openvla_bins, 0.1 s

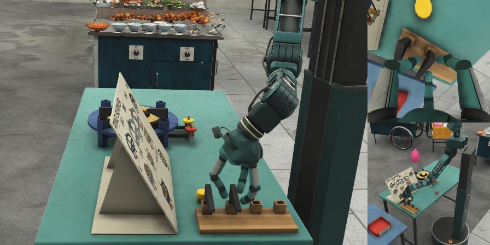R 123 165 1150, -6 91 40, 99 2 11, 37, tips 0 -27 152, 23 13 153, -23 14 152. Base. Camera 614, 5 -94 -34

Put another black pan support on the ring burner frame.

128 129 128 128 128 128 25 128 131 128 126 127 128 130 127 128 128 128 128
